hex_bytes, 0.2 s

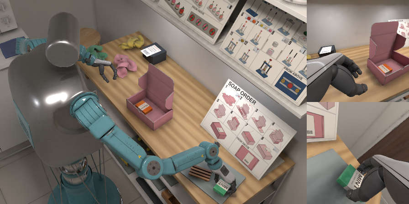R 349 1333 772, 0 100 0, 77 0 -63, 51, tips 16 15 124, 21 80 125, 4 80 125. L -208 1226 1366, 37 79 -49, -80 0 -60, 29, tips 15 -25 125, 21 -69 125, 4 -69 125. Base. Camera 2170, 2 72 70, 100 -2 0

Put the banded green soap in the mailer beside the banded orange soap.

8027C75E47FB8027C7A06800800800800800800800800800800800800800800800B3C800800800800800800800800800800800800
